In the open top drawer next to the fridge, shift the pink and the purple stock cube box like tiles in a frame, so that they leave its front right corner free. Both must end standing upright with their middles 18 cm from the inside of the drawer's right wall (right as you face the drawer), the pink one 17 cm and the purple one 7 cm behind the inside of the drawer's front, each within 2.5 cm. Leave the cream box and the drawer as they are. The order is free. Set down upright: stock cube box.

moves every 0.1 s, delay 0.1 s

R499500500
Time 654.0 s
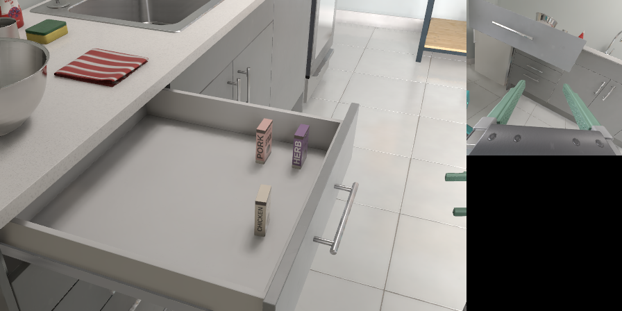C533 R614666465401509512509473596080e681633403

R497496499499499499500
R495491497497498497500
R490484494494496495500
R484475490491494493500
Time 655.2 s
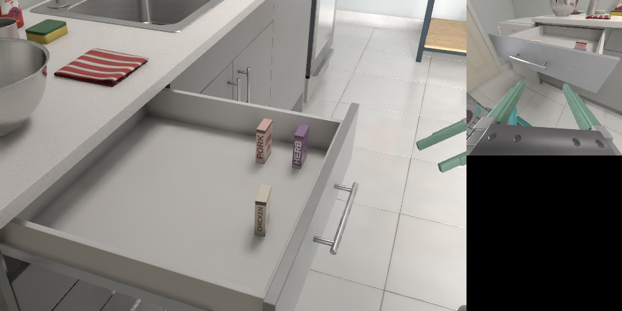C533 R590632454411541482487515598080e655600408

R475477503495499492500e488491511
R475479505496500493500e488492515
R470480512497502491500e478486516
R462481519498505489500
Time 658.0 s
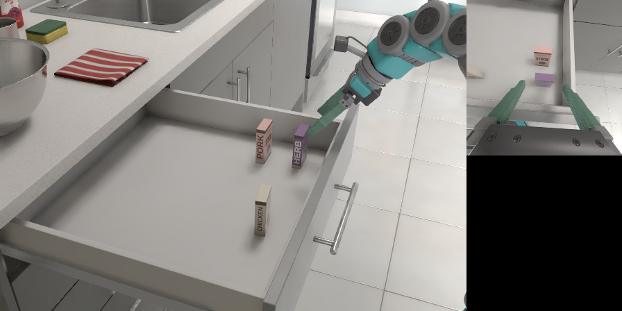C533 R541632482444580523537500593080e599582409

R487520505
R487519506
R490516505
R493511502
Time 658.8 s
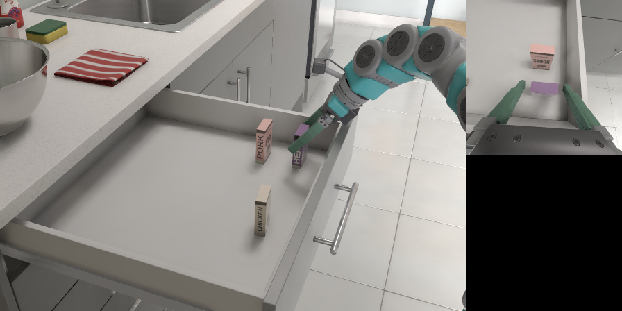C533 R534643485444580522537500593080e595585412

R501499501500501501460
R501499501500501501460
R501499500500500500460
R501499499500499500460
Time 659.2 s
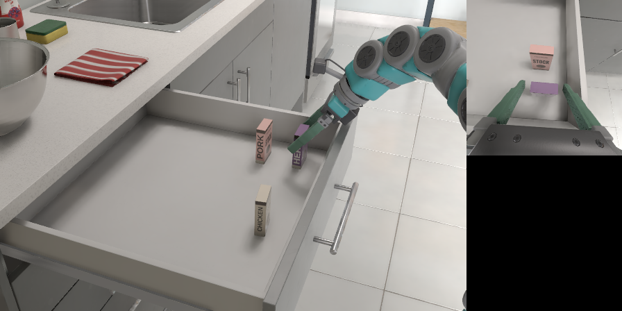C533 R534643485444580523538500592073e595585412

R501500500500500500460
R501499500500500500460
R501499500500500500460
R501499500500500500490
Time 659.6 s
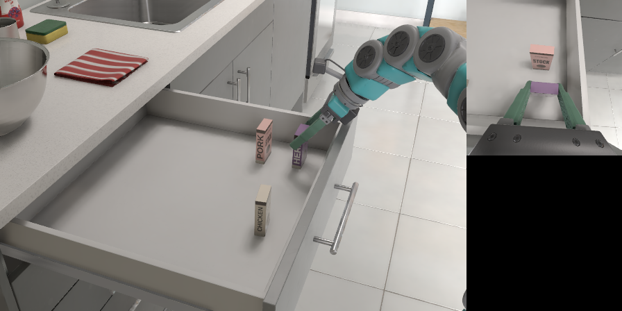C533 R534643485444580523538500593049e595585412

R501498500500500500490
R501495500500500500490
R501492500
R501491500
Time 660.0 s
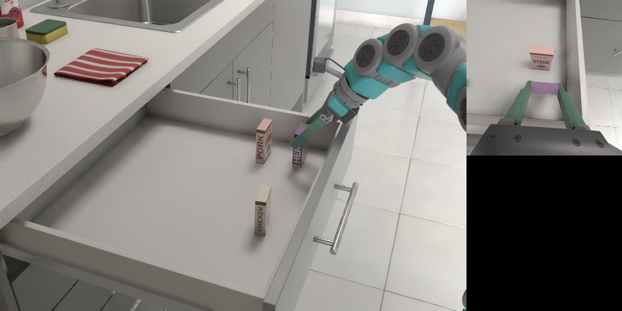C533 R534642485444580523538500593049e595584412

R501493499
R501496499
hold
hold
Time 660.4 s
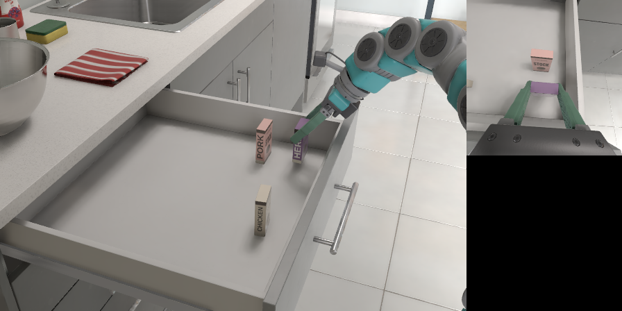C533 R534640485444580523538500593049e595584412

R499499494
R497499488
R494498479
R491497473
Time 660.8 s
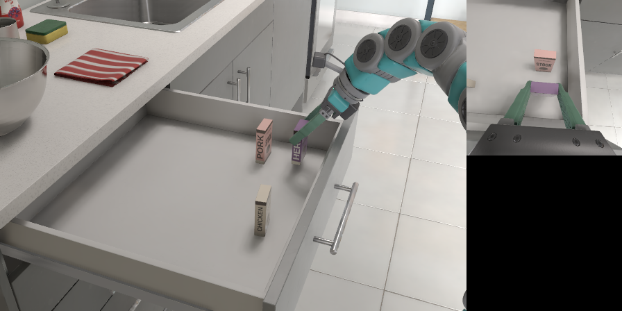C533 R533640481444580523538500593049e594584407

R489496469
R489497469
R490500470
R490503472
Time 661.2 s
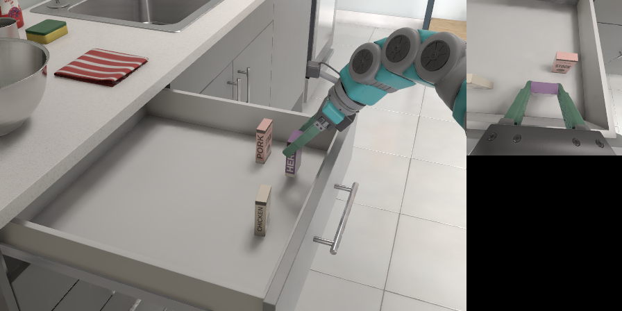C533 R527639468444580523538500593049e591584395

R493505477e503502484
R495507484
R498508491
R499507496
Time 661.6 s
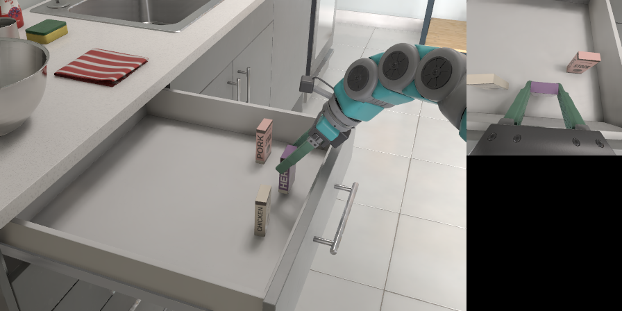C533 R524642459444580523538500593049e592585389

hold
R501501501
hold
hold
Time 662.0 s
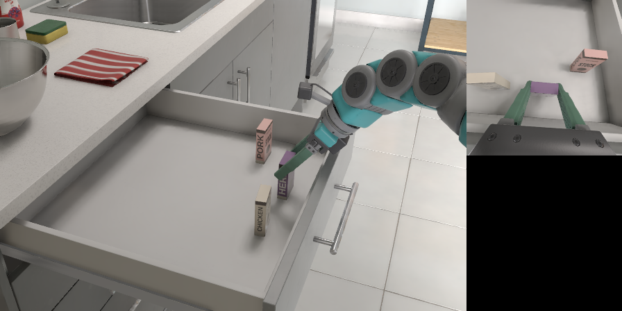C533 R524643459444580523538500593049e592585389

R501500501500500500531
hold
hold
hold
hold
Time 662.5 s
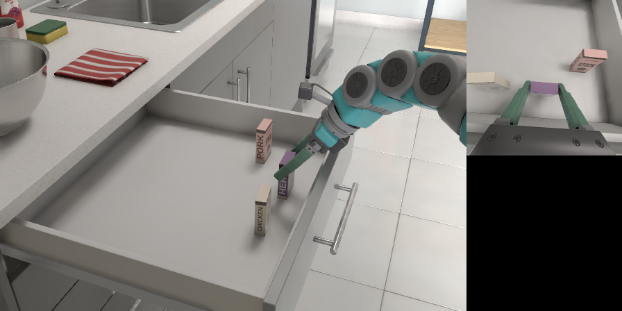C533 R524644459444580523538500593065e592585389

hold
hold
hold
R501496500
